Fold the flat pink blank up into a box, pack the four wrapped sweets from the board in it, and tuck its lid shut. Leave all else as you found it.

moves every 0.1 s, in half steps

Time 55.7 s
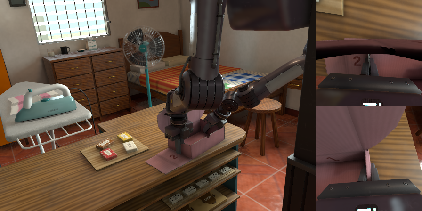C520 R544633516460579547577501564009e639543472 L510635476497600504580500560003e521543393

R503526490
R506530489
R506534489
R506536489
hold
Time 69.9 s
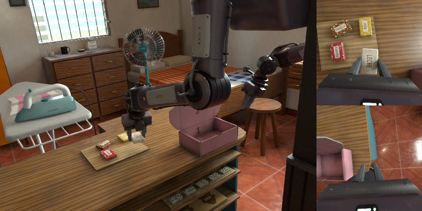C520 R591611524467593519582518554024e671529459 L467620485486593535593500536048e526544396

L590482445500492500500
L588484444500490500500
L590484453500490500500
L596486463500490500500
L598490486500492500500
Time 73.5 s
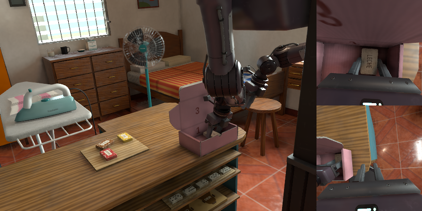C520 R591611524467593519582518554024e670529459 L550634505480593531584500554048e540543412

hold
hold
hold
hold
L500494496
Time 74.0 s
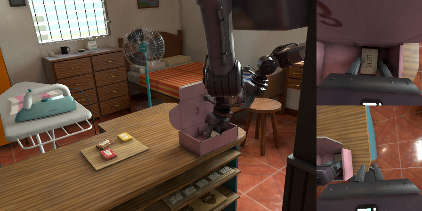C520 R591611524467593519582518554024e670529459 L550634505480593531584500554052e540543412

L504466493
L507436486
L505414478
R499498497 L493410469
L462442455
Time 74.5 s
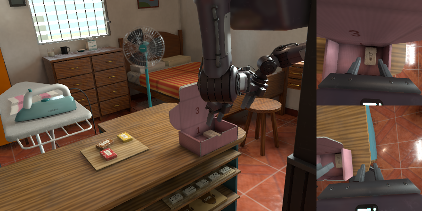C520 R591611524467592519582518554024e670529459 L549615500481593532584499554052e535544405

L429478442
L409496436e457494423
L407500436502498501500
L409500436
L411500437
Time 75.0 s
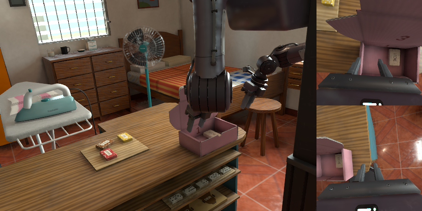C520 R591611524467593519582518554024e670529459 L525614484480593532584499555052e525542384

L410500439
L410500439
L409500441500498500500
L407502449
L405506479
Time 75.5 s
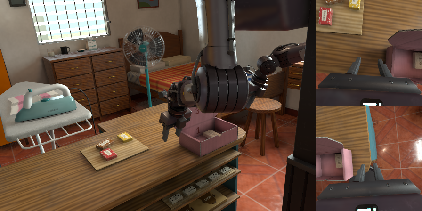C520 R591611524467593519582518554024e670529459 L500615470480593531583499555052e527536368

L403510512500498500500
L410514543
L419516564
L423516573499498502500
L426514572
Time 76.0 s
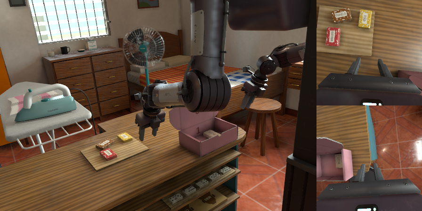C520 R591611524467593519582518554024e670529459 L477619485479593530582500557052e523542386

L428514573
L426514572
L424514571500498500500
L425514569
L433512562
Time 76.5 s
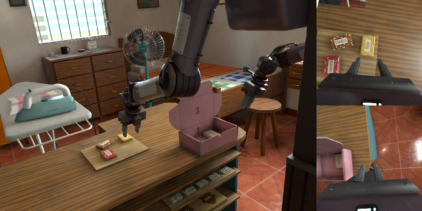C520 R591611524467593519582518554024e670529459 L456624505479593530582500557052e510541412

L448510552
L473506526
L493500505
hold
hold
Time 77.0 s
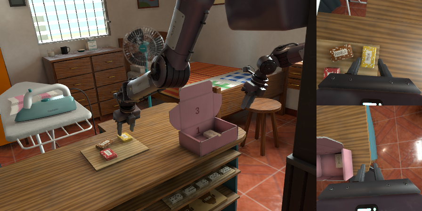C520 R591611524467593519582518554024e671529459 L451625511479593530582500557052e505538423

hold
hold
L498510499500506500510
L498520499500514500500
L499524497
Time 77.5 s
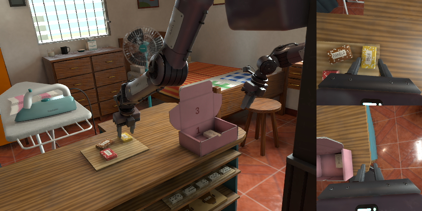C520 R591611524467593519582518554024e671529459 L451628511480593531585500552052e504537424

L499524497
L502524496
L501518498
L502510496
hold
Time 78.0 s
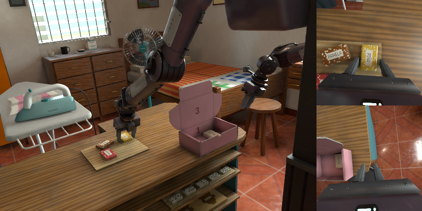C520 R591611524467593519582518554024e671529459 L451633511481593531585500552062e502535428

L501498498
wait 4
L504498497
hold
hold
hold
L500498500503500499484
